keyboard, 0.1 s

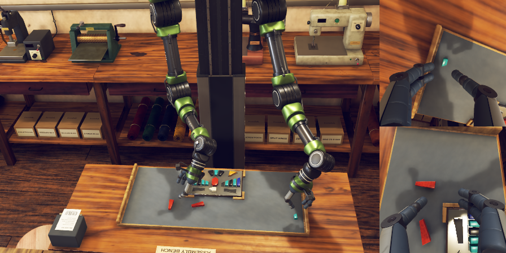R -137 1416 1405, -52 85 10, 1 -11 99, 60, tips 0 -39 145, 12 38 147, -12 38 146. L 347 1399 1262, -1 100 0, -99 -1 -13, 34, tips 0 26 145, 12 -25 146, -12 -25 147. Base. Camera 2356, -4 61 79, 100 7 0

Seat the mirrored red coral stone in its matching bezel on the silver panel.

R> a10 f7 s8 k1 e1 l1 L> x1
